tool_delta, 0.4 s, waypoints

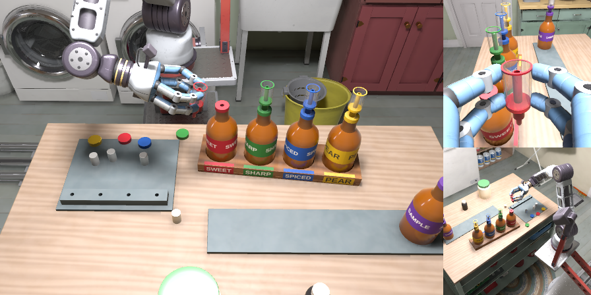R -53 590 715, 95 32 -5, -5 -1 -100, 25, tips 19 -20 146, 18 21 146, -18 21 146, -18 -20 146. Base. Camera 862, 1 73 68, 100 -1 0

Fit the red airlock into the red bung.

R528447544504524500485t500523489i500466483m500464481r500536481 B500500500
